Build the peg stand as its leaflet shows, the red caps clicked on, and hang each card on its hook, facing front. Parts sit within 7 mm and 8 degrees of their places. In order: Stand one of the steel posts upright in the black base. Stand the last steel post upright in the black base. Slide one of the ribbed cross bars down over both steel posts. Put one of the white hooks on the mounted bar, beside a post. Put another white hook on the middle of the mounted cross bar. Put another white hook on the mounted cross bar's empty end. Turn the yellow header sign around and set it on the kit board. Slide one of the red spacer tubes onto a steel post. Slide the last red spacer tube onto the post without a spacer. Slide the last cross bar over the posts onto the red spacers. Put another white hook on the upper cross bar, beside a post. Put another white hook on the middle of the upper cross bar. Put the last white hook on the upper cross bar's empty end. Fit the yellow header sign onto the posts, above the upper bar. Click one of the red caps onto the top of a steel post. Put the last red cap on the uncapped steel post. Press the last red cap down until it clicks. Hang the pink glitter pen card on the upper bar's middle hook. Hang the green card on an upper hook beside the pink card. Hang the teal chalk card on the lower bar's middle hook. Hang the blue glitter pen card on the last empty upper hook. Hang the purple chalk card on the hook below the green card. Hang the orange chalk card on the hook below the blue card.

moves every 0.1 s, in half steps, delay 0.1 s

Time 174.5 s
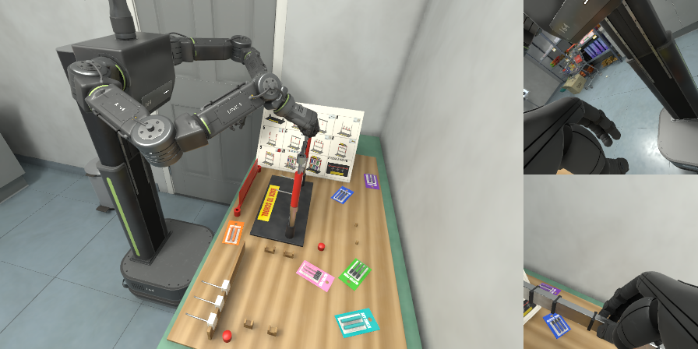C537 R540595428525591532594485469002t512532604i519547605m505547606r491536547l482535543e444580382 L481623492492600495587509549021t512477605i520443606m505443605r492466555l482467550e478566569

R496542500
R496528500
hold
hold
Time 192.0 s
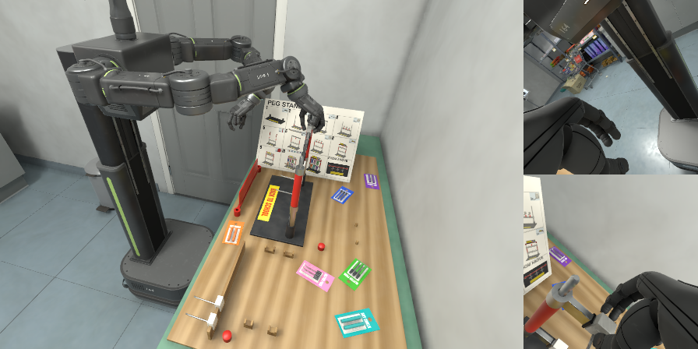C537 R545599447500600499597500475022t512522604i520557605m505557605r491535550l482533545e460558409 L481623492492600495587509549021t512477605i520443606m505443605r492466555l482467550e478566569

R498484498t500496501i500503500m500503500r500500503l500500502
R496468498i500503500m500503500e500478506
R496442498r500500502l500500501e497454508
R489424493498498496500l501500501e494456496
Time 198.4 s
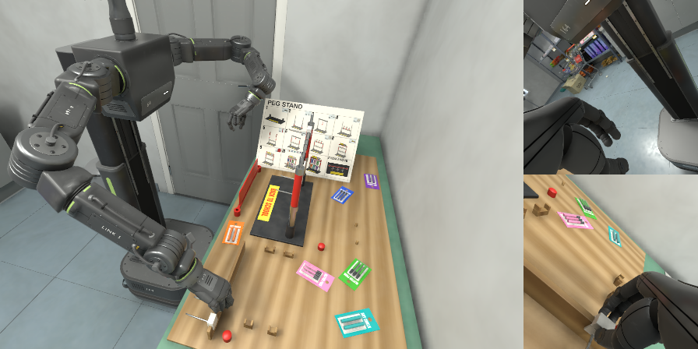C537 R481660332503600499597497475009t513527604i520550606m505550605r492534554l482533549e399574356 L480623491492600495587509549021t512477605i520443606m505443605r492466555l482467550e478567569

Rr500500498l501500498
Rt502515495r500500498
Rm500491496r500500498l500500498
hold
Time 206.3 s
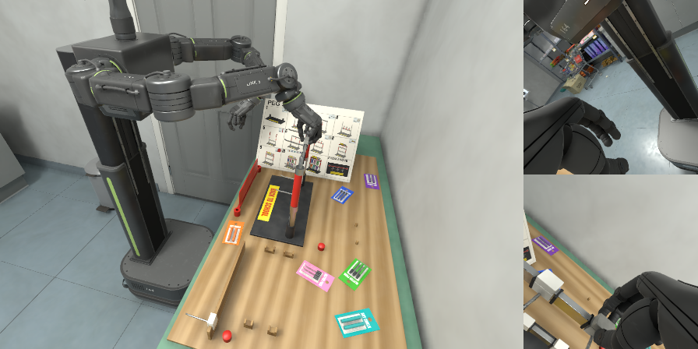C537 R540599428499600502597501474012t513525605i520550606m506550606r491536547l482535543e452555393 L480623492492600495587509549021t512477605i520443606m505443605r492466555l482467550e478566569

Rt500498500i500503500m500503500
Rt500495500i500507500m500506500r500499502l500499502
Rt500497500r500498505l500498505
Rt500499500i500504500r500500504l500499503
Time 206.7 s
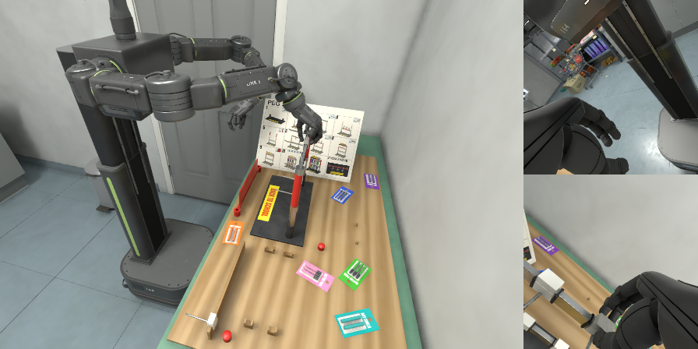C537 R540599428499600502597501474018t513523604i520554606m506554606r491536547l482535543e452555393 L481623492492600495587509549021t512477605i520443606m505443605r492466555l482467550e478566569

Rr500500502
R498492500t500497500i499503499m500504499r500500502l500500501e502492506
R498478498
R498456498m500503500
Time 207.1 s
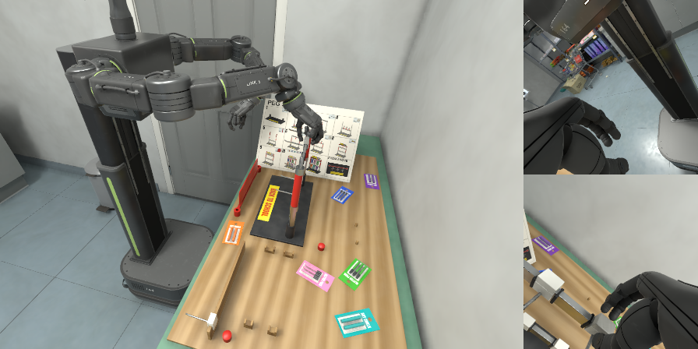C537 R540599428499600502597501474024t513521604i520558606m506558605r491535552l481534546e452555393 L480623492492600495587509549021t512477605i520443606m505443605r492466555l482467550e478566569

R496432498i500501500r500500502l501500501
R483418491502504494500l501500501
R458416475503510486500r500500502l501500501e461452457
R430436451504514480500l500500501e436454425
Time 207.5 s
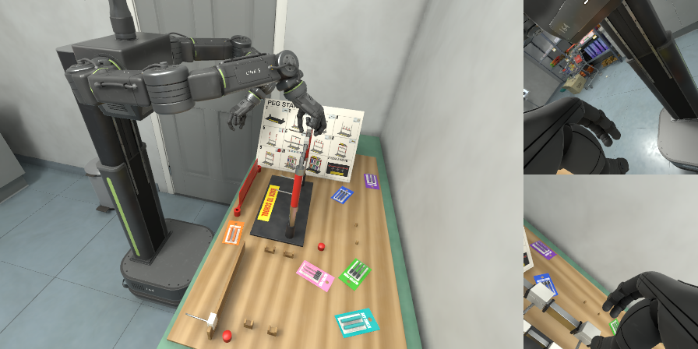C537 R539588427501600502596499473029t513518604i520561605m506561605r492534554l482533548e450548391 L481623492492600495587509549021t512477605i520443606m505443605r492466555l482467550e478566569

R410474431504514480500l500500501e416474404
R403512415503510484500l500500501e408504399
R409540407503508488500e404520405
R416556404e407532417
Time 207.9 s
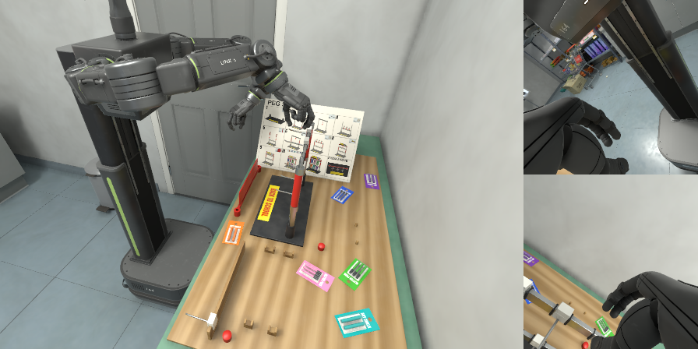C537 R528583418513599504594489467030t513518604i520561605m506561605r492534555l482533549e439545378 L480623492492600495587509549021t512477605i520443606m505443605r492466555l482467550e478566569

R422562404e408540427
R426566403500500500500e411550437
R430568401498498502500
R434568401496498504500
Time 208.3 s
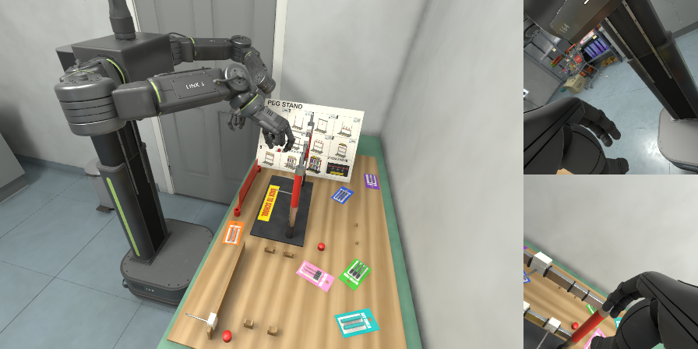C537 R515592401516599504593486465030t513518604i520561605m506561605r492534555l482533550e423551364 L481623491492600495587509549021t512477605i520443606m505443605r492466555l482467550e478566569

R438568400496496506500
R442568400497496508500
R444570398499494508500
R446568398499494508500
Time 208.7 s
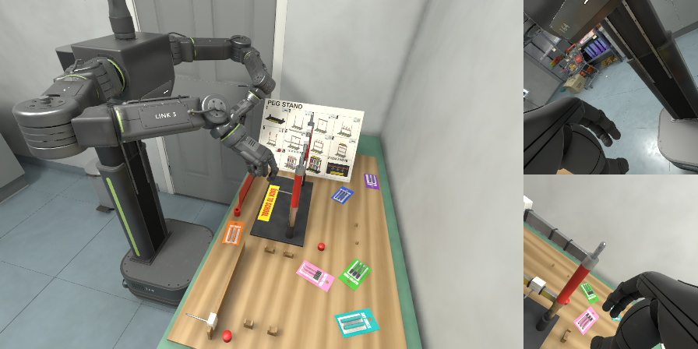C537 R504604384513599503594488467030t513518604i520561605m506561605r492534555l482533550e408558357 L480623491492600495587509549021t512477605i520443606m505443605r492466555l482467550e478566569

R448568396497494508500
R450568396497494508500
R452568395497494508500
R454568395497496508500
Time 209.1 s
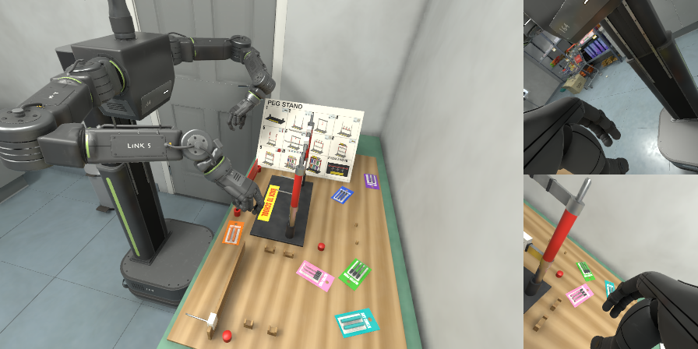C537 R494618364508600502595493471030t513518604i520561605m506561605r492534555l482533550e394563354 L480623491492600495587509549021t512477605i520443606m505443605r492466555l482467550e478566569

R454566393496496506500
R454566393496496506500
R456566393e494508498
R458568395498498504500
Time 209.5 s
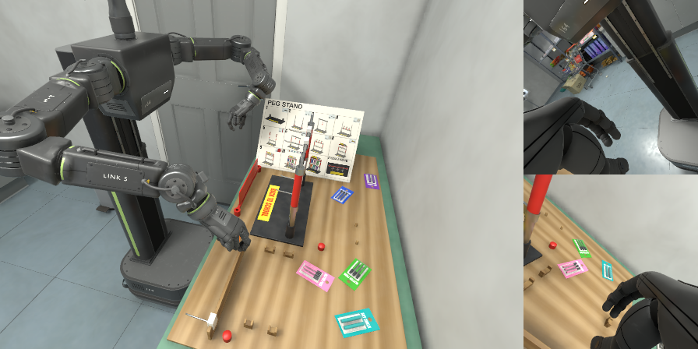C537 R487630345503600501597497474030t513518604i520561605m506561605r492534555l482533550e390566354 L480623491493600495587509549021t512477605i520443606m505443605r492466555l482467550e478566569

R460570397498498502500
R463570407
R470564420
R477558442
